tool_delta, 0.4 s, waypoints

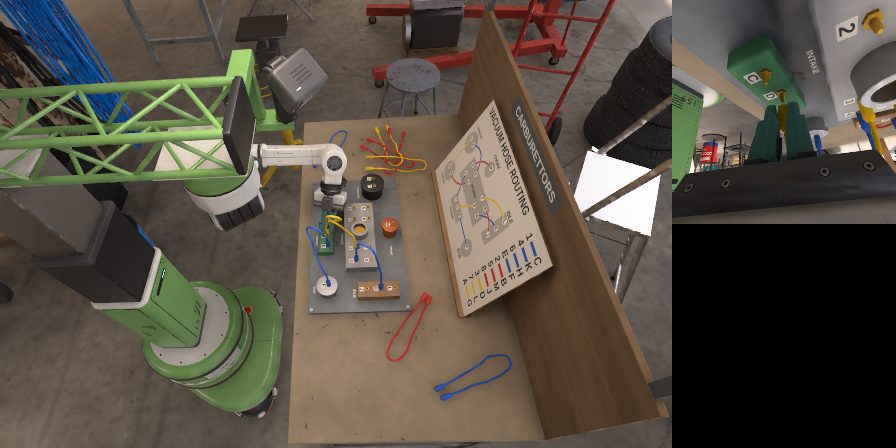R -95 1045 673, -14 84 -53, 97 0 -25, 12. Base. Camera 1125, -5 84 55, 100 7 0

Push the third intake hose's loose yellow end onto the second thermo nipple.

R504501504499500500488 B500500500
